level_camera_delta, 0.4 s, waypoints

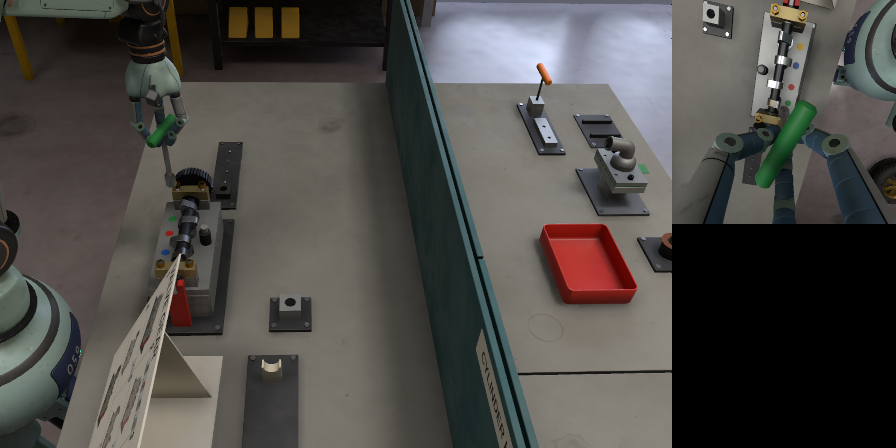R -292 692 966, 3 99 -13, -96 7 28, 4, tips 0 -12 147, 9 6 146, -6 4 146. Base. Camera 977, 2 68 73, 100 -3 0

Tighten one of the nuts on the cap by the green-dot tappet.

R496513530500432501496t501514493i489488492m504494498 B500500500
